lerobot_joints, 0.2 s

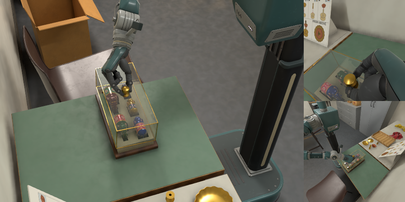R joints 85 50 -110 112 54 -14 83, 496 16 149, -18 67 -72, 96 29 3, 4, tips 15 34 124, 16 60 124, 6 45 63, -10 43 56, -22 42 51. Torso joints 703. Base. Camera 695 889 1079, -21 -64 -74, -95 32 0
{"j1.pos": 84.9, "j2.pos": 50.3, "j3.pos": -110.5, "j4.pos": 112.5, "j5.pos": 54.0, "j6.pos": -13.8, "j7.pos": 82.6, "grip.pos": 4, "thumb_x.pos": 15.5, "thumb_y.pos": 33.8, "thumb_z.pos": 123.8, "index_x.pos": 15.7, "index_y.pos": 59.9, "index_z.pos": 124.4, "middle_x.pos": 6.4, "middle_y.pos": 44.9, "middle_z.pos": 62.7, "ring_x.pos": -10.1, "ring_y.pos": 43.2, "ring_z.pos": 56.2, "little_x.pos": -21.9, "little_y.pos": 41.8, "little_z.pos": 50.5, "t1.pos": 703.4, "forward.pos": 0.0, "left.pos": 0.0, "turn_left.pos": 0.0}

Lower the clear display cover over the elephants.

{"j1.pos": 87.7, "j2.pos": 49.3, "j3.pos": -114.7, "j4.pos": 110.7, "j5.pos": 59.2, "j6.pos": -10.2, "j7.pos": 80.5, "grip.pos": 0, "thumb_x.pos": 18.1, "thumb_y.pos": 48.4, "thumb_z.pos": 119.0, "index_x.pos": 18.5, "index_y.pos": 46.8, "index_z.pos": 119.6, "middle_x.pos": 6.3, "middle_y.pos": 45.0, "middle_z.pos": 62.8, "ring_x.pos": -10.2, "ring_y.pos": 43.7, "ring_z.pos": 55.4, "little_x.pos": -21.5, "little_y.pos": 41.9, "little_z.pos": 50.4, "t1.pos": 703.5, "forward.pos": 0.0, "left.pos": 0.0, "turn_left.pos": 0.0}
